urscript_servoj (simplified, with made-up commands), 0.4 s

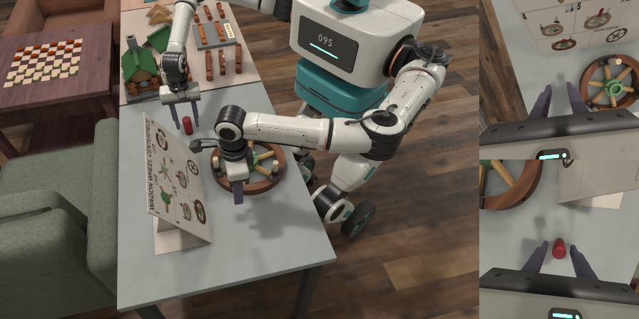R joints 107 55 -125 100 -84 68 -17, 457 -318 46, 0 0 -100, 85 -52 0, 57. L joints 95 17 -94 70 -85 90 24, 552 90 144, 1 0 -100, -48 -88 0, 39. Torso joints 220. Base. Camera 852 521 910, -38 -52 -77, -77 64 -5
right: servoj([1.8600, 0.9629, -2.1820, 1.7538, -1.4650, 1.1811, -0.3025])
right: rq_move(141)
left: servoj([1.6654, 0.3047, -1.6327, 1.2197, -1.4811, 1.5653, 0.4157])
left: rq_move(177)
set_torso([0.220])
set_base([0.000, 0.000, 0.0000])

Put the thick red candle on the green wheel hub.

right: rq_move(215)
set_base([0.000, 0.000, 0.0003])
